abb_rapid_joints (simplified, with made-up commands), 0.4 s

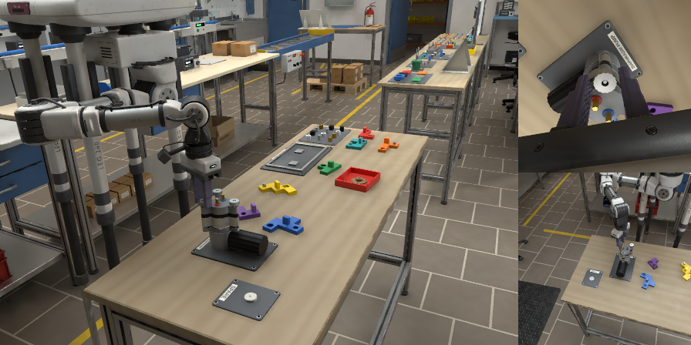R joints 89 92 -86 134 95 -92 -35, 558 -130 146, -1 0 -100, -98 18 1, 31. Torso joints 681. Base. Camera 1315 -788 628, -60 70 -39, 76 64 -4
MoveAbsJ [89.2,91.7,-85.5,134.1,94.6,-92.4,-34.5], v10, fine, tool0;
g_MoveTo 31.2;
Set_torso [680.5];
Set_base [0.0,0.0,0.0];

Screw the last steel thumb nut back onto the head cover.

MoveAbsJ [89.0,89.6,-85.2,134.2,93.1,-94.2,-92.0], v30, fine, tool0;
Set_torso [682.1];
Set_base [0.0,-0.1,0.0];
